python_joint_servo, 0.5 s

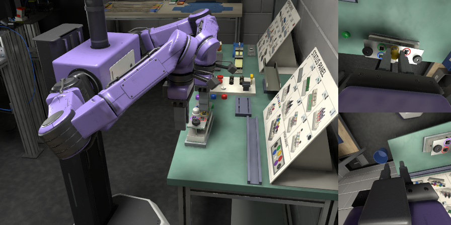R joints 105 63 103 113 -13 -146 -71, 421 -259 182, 0 0 -100, -6 100 0, 28. L joints 109 18 88 98 -35 -111 -60, 427 -18 110, 0 0 -100, 7 -100 0, 23. Torso joints 655. Camera 662 -1039 672, -29 82 -49, 95 31 -4
right.servo_j([1.838, 1.104, 1.806, 1.973, -0.233, -2.547, -1.237])
right.gripper.move(0.028)
left.servo_j([1.904, 0.309, 1.531, 1.703, -0.615, -1.941, -1.053])
left.gripper.move(0.023)
torso.move(0.655)

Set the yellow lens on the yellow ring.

left.servo_j([1.886, 0.315, 1.519, 1.718, -0.649, -1.915, -1.054])
left.gripper.move(0.012)
